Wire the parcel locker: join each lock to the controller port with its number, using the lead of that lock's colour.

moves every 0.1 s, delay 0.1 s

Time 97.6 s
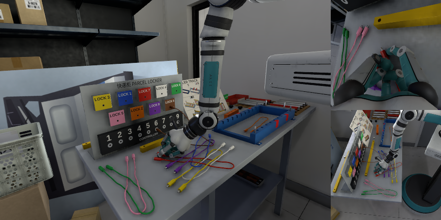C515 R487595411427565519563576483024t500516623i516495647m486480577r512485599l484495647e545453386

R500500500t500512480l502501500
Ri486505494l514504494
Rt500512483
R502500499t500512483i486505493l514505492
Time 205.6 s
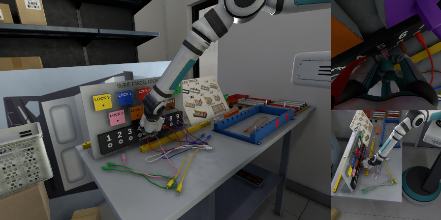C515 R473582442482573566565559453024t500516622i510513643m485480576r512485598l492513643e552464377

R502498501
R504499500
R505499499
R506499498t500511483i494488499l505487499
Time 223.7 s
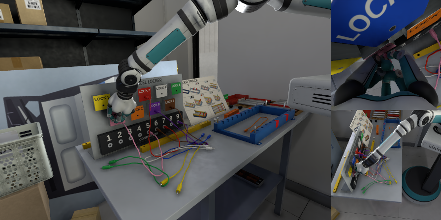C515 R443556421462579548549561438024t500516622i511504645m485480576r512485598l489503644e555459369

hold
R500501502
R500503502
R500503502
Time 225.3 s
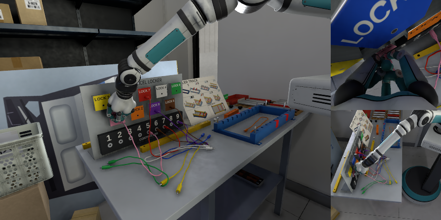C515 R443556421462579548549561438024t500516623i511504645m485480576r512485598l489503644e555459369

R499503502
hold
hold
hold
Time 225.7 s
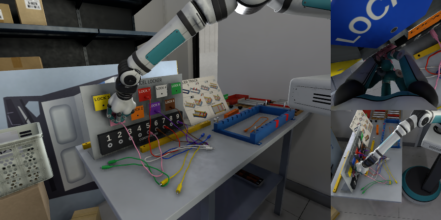C515 R443557421462579548549561438024t500516622i511504645m485480576r512485598l489503644e554460369

R500498502
hold
hold
hold
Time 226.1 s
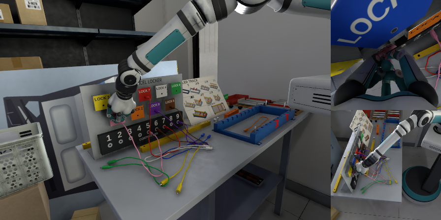C515 R443557421462579548549561438024t500516622i511504645m485480576r512485598l489503644e555460369

Ri508497501l492497501
Rt500511483
Ri508498500l492497500
Rt500511482i507496500l493496500
R501498498t500512481i501495501l499496502
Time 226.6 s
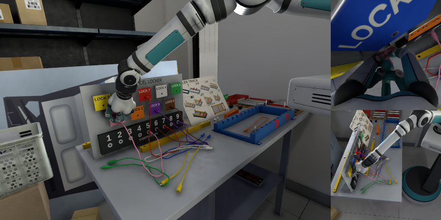C515 R442557422462579548549561438024t500516623i517502645m485480576r512485598l483501644e554460369

Rt500512479i498496501l502496502
Rt500512480i494495502l508495501
Rt500511483i491494500l509494500
Ri491493500l508493500
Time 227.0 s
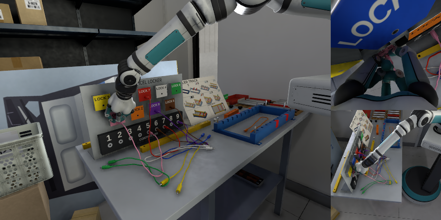C515 R442557421462579548549561438024t500516622i517499646m485480576r512485598l484498645e554460369

Ri494492500l503493501
Rt500511482i500493501l497494503
Rt500512481i505493501l491495503
R500498501
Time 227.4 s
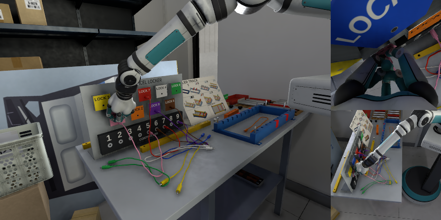C515 R443557421462579548549561438024t500516623i511496646m485480576r512485598l490496645e554460369

R503499497
R507501493
R509503491t500511483i505506501l497504499
R510502489i502507500l501505499
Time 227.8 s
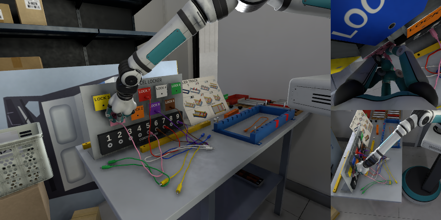C515 R444558419462579548549561438024t500516623i516491647m485480576r512486598l482492648e555457368

R510501489t500511482i500504500l502503499
R508502491t500512481i498499500l503499500
Rt500512479i498498500
R502499498
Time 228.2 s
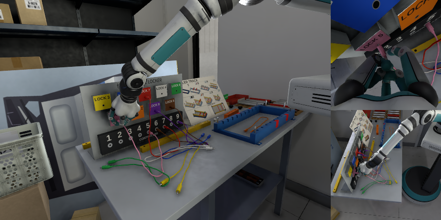C515 R447559416462579548548562438024t500516623i517496647m485480576r512485598l483496646e556455366

Rt500511483
hold
R502498499
R504498498t500511482
Rt500512481
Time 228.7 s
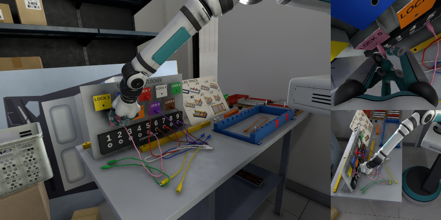C515 R448559415462579548549561438024t500516623i516495647m485480576r512485598l485495646e556454366

R502499498t500512479
hold
Rt500511483
Ri496501500l504501500
Ri492502499l508502499
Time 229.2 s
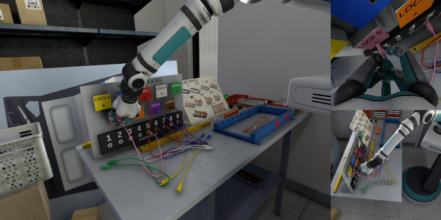C515 R448559415462579548549561438024t500516622i516495647m485480576r512486598l485495646e556454366

Rt500511482i492502499l508502499
Rt500512481i493502499l507502499
Rt500512479l508503498
Ri493502498l510503497
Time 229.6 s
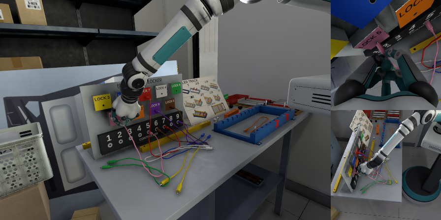C515 R448559415462579548549561438024t500516623i509497647m485480576r512485598l491497647e556454366

Rt500511483i491502496l512503495
Ri488503493l514504492
Ri486502491l513502492
Rt500511482i486501491l510500494
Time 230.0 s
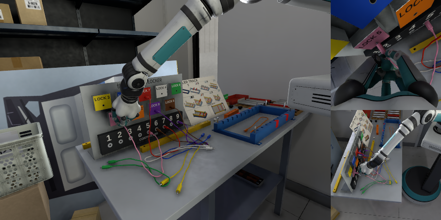C515 R448559415462579548549562438024t500516623i508499647m485480576r512486598l493499647e556454366

Rt500512481i486500491l508498495
hold
hold
hold
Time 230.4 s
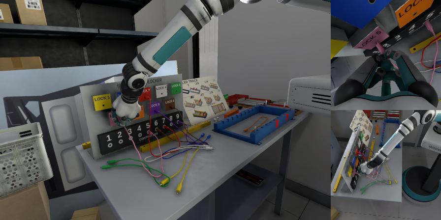C515 R448559415462579548549561438024t500517622i506497645m485480576r512486598l491498648e556454366

R499497501
R498495503
R497494505
R495494506
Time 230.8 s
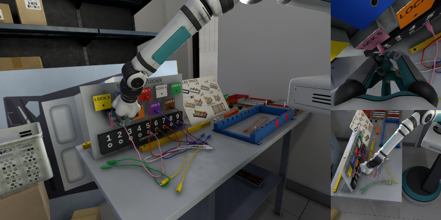C515 R448558416462579548549561438024t500516623i505500645m485480576r512486598l490501647e556454366

R495494507t500512479i501497501l504496498
R494494509i501492503l508491497
R494494510t500511483i501485504l510489495
R494494511i503485505l511490494
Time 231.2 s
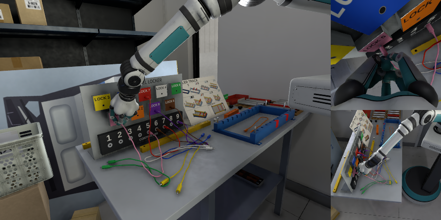C515 R446557417463579548549561438024t500517622i507508644m485480576r512486598l492500646e556456367

R494495511i505484506l511492494
R494495511t500511482i507484507l507498497
R494495510t500512481i511483508l498504502
Rt500512479i511483508l493507504
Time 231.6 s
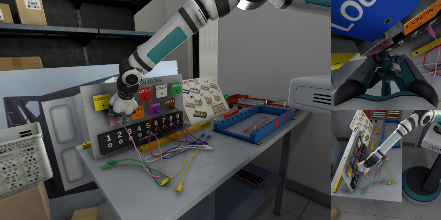C515 R445557419463580548549560437024t500516624i510517643m485480576r512485598l503491641e555458368

Ri510483508l493506504
R500498502501499501500t500511483i500485502
Ri490492497l493502504
Ri488498496l489503505
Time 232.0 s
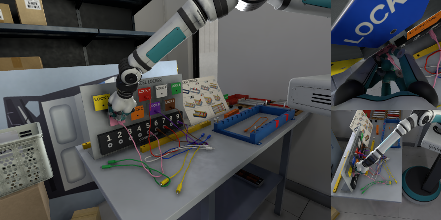C515 R443555421462579548549562438024t500516622i517498650m485480576r512486598l498497644e555458369

Rt500511482i483500492l486504506
R501498499t500512481i486503493l492502503
R502497499t500512480i496502498l500499500
Rt500512480i500503499l506498497
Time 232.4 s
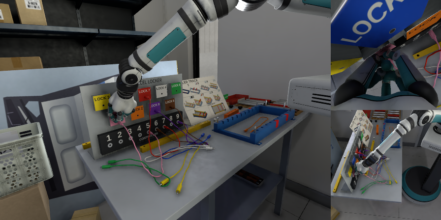C515 R443555421462579548549562438024t500516623i502497644m485480576r512486598l486501649e555458369

Rt500511483i506504502l507498497
R501499499i509504503
Rl504499498
R501499500t500511482i501499501
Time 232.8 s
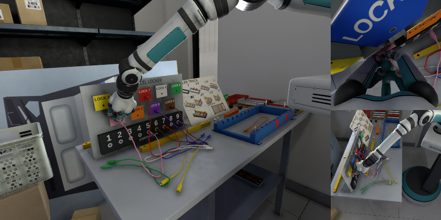C515 R443556421462579548549562438024t500516623i508501646m485480576r512486598l492498646e555458368

R501500500t500512481i497497500
Rt500512479i496497499
Ri496498498l501500500
Rt500511483i494497497l502501500
Ri493498496l503501500
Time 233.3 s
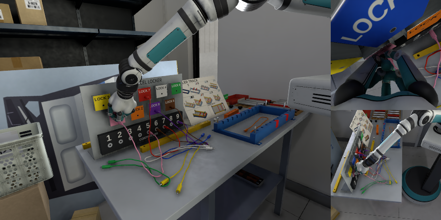C515 R443556421462579548549562438024t500516622i506497646m485480576r512486598l493498646e555458369

Ri497500499l502501500
R501499500t500511482i499501500l501500499
Rt500512481i500502500
R501499500t500512479
R501499501
R500498501t500511483
Rl502500499
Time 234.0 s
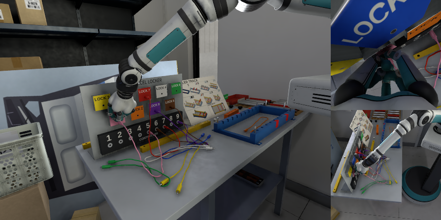C515 R443556421462579548549562438024t500516622i507498646m485480576r512485598l493498646e555458369

hold
Rt500511482
Rt500512481
Rt500512479
Rt500508488i508497501l492497501
Rt500511483
Ri508497501
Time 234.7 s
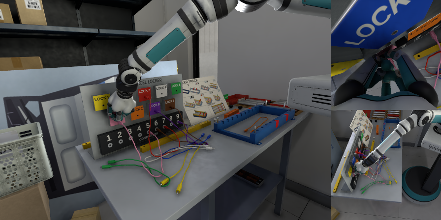C515 R443556421462579548549562438024t500516622i508498646m485480576r512485598l492498646e555459369

Ri508496500l491496501
Rt500511482i508496500l492495501
Rt500511481i509495501l491493501
Rt500512480i508494504l492493503
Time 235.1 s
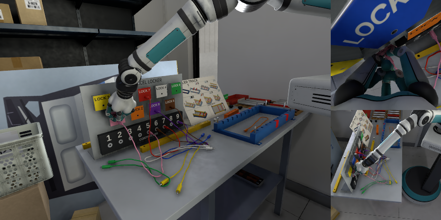C515 R443556421462579548549562438024t500516623i516496645m485480576r512485598l484496645e555458369

Rt500512478i504495504l495492504
Ri495498502l502494503
hold
hold
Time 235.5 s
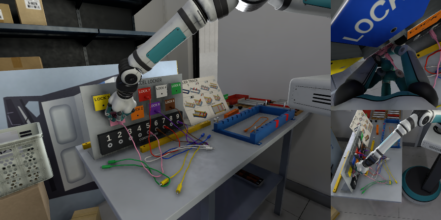C515 R443556421462579548549562438024t500516621i519494647m485480576r512485598l481494647e555458369

Rt500511482i498501499l503501499
R501499502500501500500l504501499
R501499502t500512480i501501499l504501498
Rt500512479i503500500l503499499
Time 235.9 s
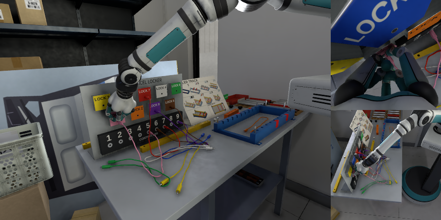C515 R443556421462579548549562438024t500516623i514496646m485480576r512485598l485496647e555458369

R502500499i505498501l500497499
R505501495t500511483i506496503l497495501
R507502492i500499501l497499502
R508502490
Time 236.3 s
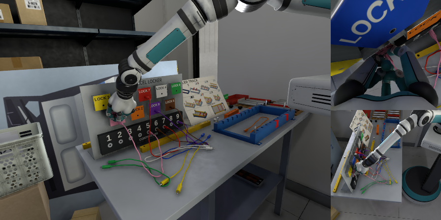C515 R444556421462579549549561438024t500516622i517495646m485480576r512485598l487494645e555458368

R508502491
Rt500512481
Rt500512479
hold
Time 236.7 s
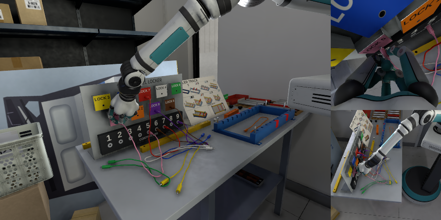C515 R446558418462579549549562438024t500516623i516495647m485480576r512485598l484495647e556456367

R503499498t500511483
R505501494
R506501493
Rt500511482
